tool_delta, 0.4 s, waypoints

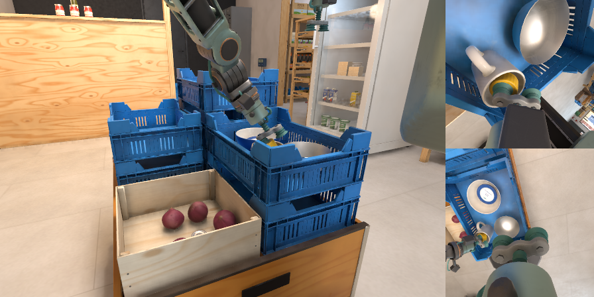R 273 -78 788, 0 100 0, 92 0 39, 40. L 124 185 585, 58 81 -12, 77 -58 -27, 0. Camera 816, 0 33 94, 100 1 0

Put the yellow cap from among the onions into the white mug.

R500500500 L498489515
